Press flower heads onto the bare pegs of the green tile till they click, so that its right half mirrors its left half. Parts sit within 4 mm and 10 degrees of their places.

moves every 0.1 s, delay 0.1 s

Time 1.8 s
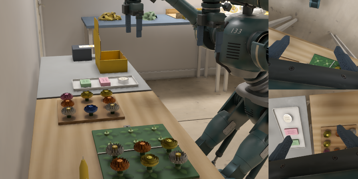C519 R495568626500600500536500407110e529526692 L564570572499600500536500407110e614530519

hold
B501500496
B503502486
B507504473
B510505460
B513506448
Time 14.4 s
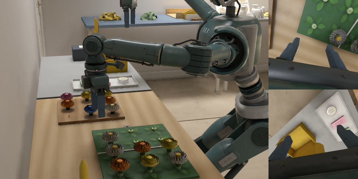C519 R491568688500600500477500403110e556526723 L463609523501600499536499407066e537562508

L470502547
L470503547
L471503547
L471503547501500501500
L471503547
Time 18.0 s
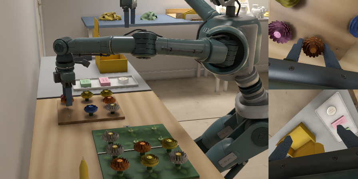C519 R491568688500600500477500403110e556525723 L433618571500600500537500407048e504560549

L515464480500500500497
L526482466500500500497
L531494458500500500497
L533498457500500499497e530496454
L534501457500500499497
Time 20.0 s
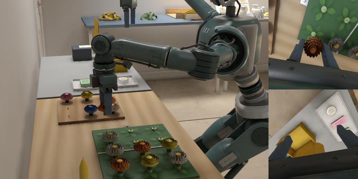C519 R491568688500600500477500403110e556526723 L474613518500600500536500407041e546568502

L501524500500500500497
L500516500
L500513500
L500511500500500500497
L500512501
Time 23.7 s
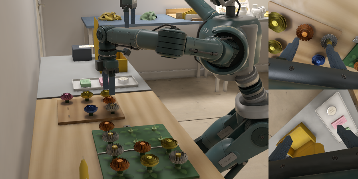C519 R491568688500600500477500403110e556526723 L472612577500600499537499407066e522554522

L499501511e496496506
hold
hold
L500500500
L500509500
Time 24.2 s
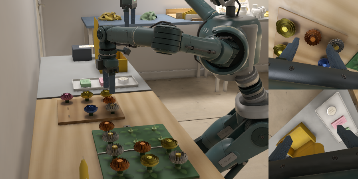C519 R491568688500600500477500403110e556525723 L472612580500600500537500407066e521553524

L500525500
L500533499
L500528499
L500517500
hold
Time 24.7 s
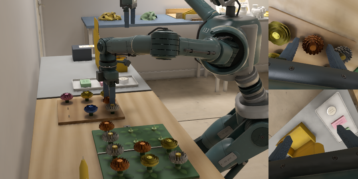C519 R491568688500600500477500403110e556525723 L471625580500600500537500407066e519558524

L500501500
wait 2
L500500500500500500497
L500500500500500500497
L500500500500500500497
L500500500500500500497
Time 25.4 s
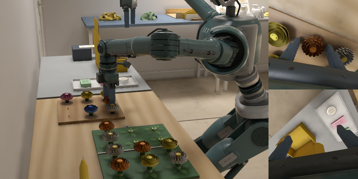C519 R491568688500600500477500403110e556525723 L471625580500600500537500407063e519558524

hold
L500500500500500500497
hold
L500500500500500500497
hold
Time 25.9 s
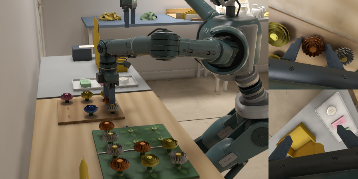C519 R491568688500600500477500403110e556525723 L471625580500600500537500407054e519558524

L500500500500500500497
hold
L500500500500500500497
hold
hold
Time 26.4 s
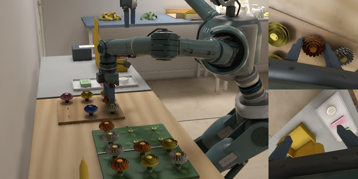C519 R491568688500600500477500403110e556525723 L471625580500600500537500407050e519558524

L500499500500500500497
L500498500500500500497
L500492500500500500497
L500482500500500500497
L500468499500500500497e505487499
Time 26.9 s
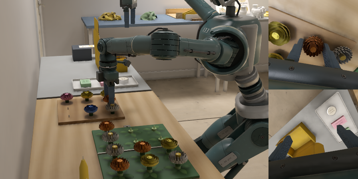C519 R491568688500600500477500403110e556525723 L471621580500600500537500407046e520557524

L500455496500500500497e507482499
L505458484500500500497
L512474465500500500497
L516490452500500500497
L517497447500500499497
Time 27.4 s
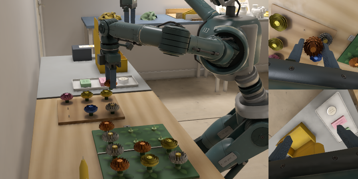C519 R491568688500600500477500403110e556526723 L477605564500600500536500407043e530555515

L518500447500500499497
L518501447499500500497
L518501447499500500497
L518501447499500500497
L518502446499500499497
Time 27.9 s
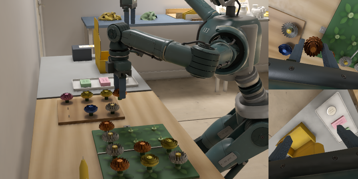C519 R491568688500600500477500403110e556526723 L486605538499600500536501407042e549568501

L518503446499500499497
L518503447500500500497
L518503447500500500497
L516503452499500500497e521520497
L513503461499500499497e515513498
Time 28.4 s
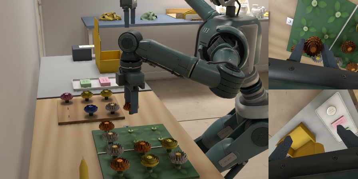C519 R491568688500600500477500403110e556526723 L496607510500600501536501407041e564580497

L508502475499500499497
L503501489499500500497
L500500498499500500497
L500500500500500500497
L500500500500500500497
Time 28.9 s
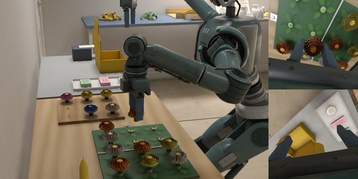C519 R491568688500600500477500403110e556526722 L498608503500600500536500407041e566582496

L499509500500500500497
L499526500500500500497
L500534500500500500497
L500528499500500500497
L500519500
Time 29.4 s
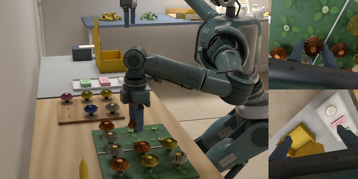C519 R491568688500600500477500403110e556526722 L497619503500600500536500407042e569583496

L500514500
L500512500500500500497
L500511500
L501510501500500500497
hold
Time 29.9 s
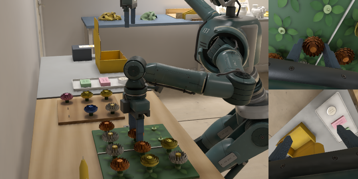C519 R491568688500600500477500403110e556526722 L497625503500600499536500407048e570583496

hold
L500505501501500500506
L500505501501500500506
hold
L500505501501500499506
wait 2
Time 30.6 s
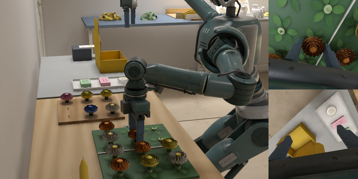C519 R491568688500600500477500403110e556526722 L497625503500600500536500407050e570583496

L500501501
L500499501
L500498501
hold
hold
L500498501500500500515
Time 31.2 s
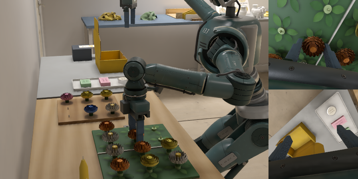C519 R491568688500600500477500403110e556526722 L497625503500600500536500407051e570583496

hold
hold
hold
L500493500
L500480500
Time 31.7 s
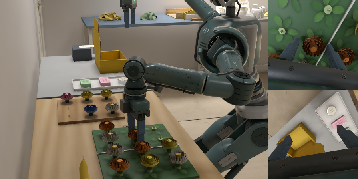C519 R491568688500600500477500403110e556526722 L497623503500600500536500407066e570583496

L497469505
L492464514
L485471526
L479487538
L476498545
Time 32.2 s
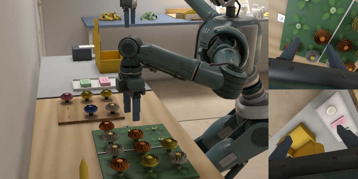C519 R491568688500600500477500403110e556526722 L490609516501600499536499407066e560577497

L475501547
L475502547501500501500
L475502546e469481513
L475502546e466478517
L475501546
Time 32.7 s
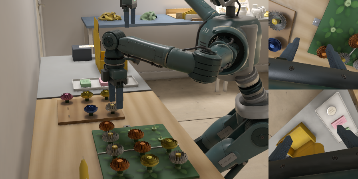C519 R491568688500600500477500403110e556525723 L477609541500600500536500407066e543566504

L475502547
L475502547
L475502546
L475502546
L475503546
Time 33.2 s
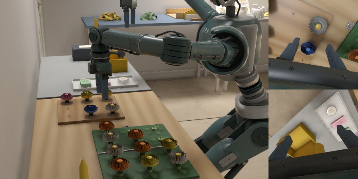C519 R491568688500600500477500403110e556526723 L463610567500600500536500407066e523558519

L475503547
L475503547e472493541
L475503547
L478503541
L482503533
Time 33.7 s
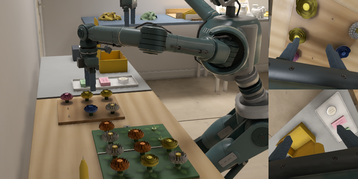C519 R491568688500600500477500403110e556526723 L451612589500600500537500407066e508556542

L488502521
L495501509
hold
L500500499
hold
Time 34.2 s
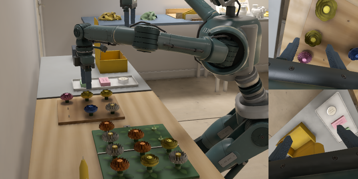C519 R491568688500600500477500403110e556526723 L448612595500600500537500407066e506557548

L500509500
L500525499
L500533498
L500527499
L500516500
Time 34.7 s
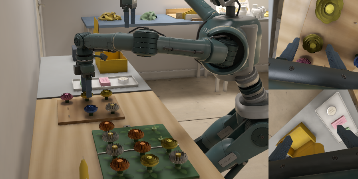C519 R491568688500600500477500403110e556526723 L448623594500600500537500407066e505562547

L500507501
hold
hold
hold
L500500500500500500497
hold
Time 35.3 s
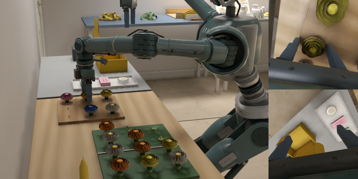C519 R491568688500600500477500403110e556526723 L448625594500600500537500407063e505563547

L500500500500500500497
hold
L500500500500500500497
hold
L500500500500500500497
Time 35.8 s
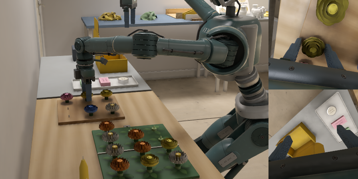C519 R491568688500600500477500403110e556526723 L447625594500600500537500407057e505563547

hold
L500500500500500500497
hold
L500499500500500500497
L500498500
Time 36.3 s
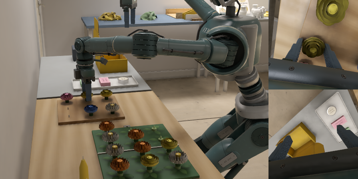C519 R491568688500600500477500403110e556526723 L447625594500600500537500407050e505563547

L500492500500500500497
L500483500
L500470499500500500497
L500458498500500500497e504480501
L506459489500500500497e508480491
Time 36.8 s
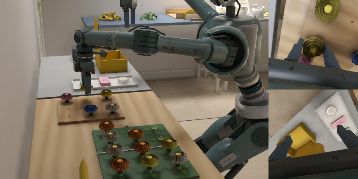C519 R491568688500600500477500403110e556526723 L448613594500600500537500407046e506557547

L516472474500500500497e515486473
L524487462500500500497
L527495457500500499497
L527498457500500499497
L527500456500500500497
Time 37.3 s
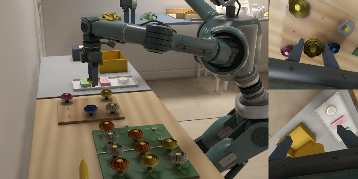C519 R491568688500600500477500403110e556526723 L460605575500600500536500407043e517554528

L528501456500500500497
L528501456500500499497
L528501457500500499497
L527501456499500500497
L527502456499500500497
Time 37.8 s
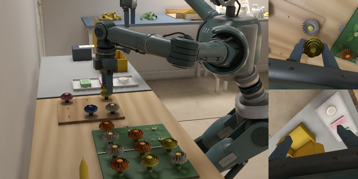C519 R491568688500600500477500403110e556526723 L475606551499600500536500407042e536562509

L527502456500500499497
L528503456500500499497
L528503457500500499497
L525502461499500500497
L520502468499500500497
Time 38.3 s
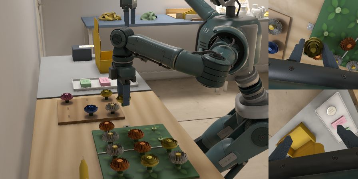C519 R491568688500600500477500403110e556526723 L490607528500600500536500407041e555573498

L513502480500500499497
L505501491500500499497
L501500498499499500497
L500500500499499500497
L500500500500500500497
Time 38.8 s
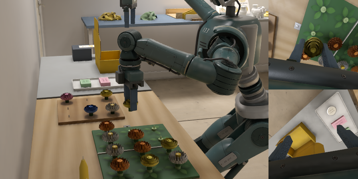C519 R491568688500600500477500403110e556526723 L493608522500600500537500407041e560576497

L499510500500500500497
L500527499500500500497
L500535498500500500497
L500529499500500500497
L500520500e503505501
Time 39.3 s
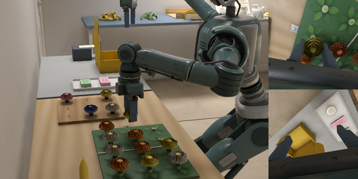C519 R491568688500600500477500403110e556526723 L493621522500600500537500407043e562577497

L500513500
L500511500501500500497
L501512500
L501510500500500500497
hold
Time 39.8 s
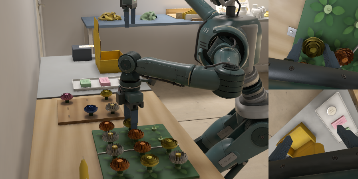C519 R491568688500600500477500403110e556525723 L493625522500600500537500407049e563578497

hold
L501506499500500499497
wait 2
L500502500
L500499500
L500498500
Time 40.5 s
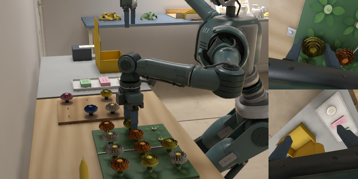C519 R491568688500600500477500403110e556526723 L493625522500600500537500407050e563578497

hold
hold
L500498500500500500515
hold
hold
hold
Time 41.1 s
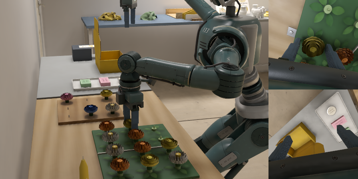C519 R491568688500600500477500403110e556525723 L493624522500600500537500407066e563578497

hold
hold
L500493500
L500480500
L498469505
L495464514
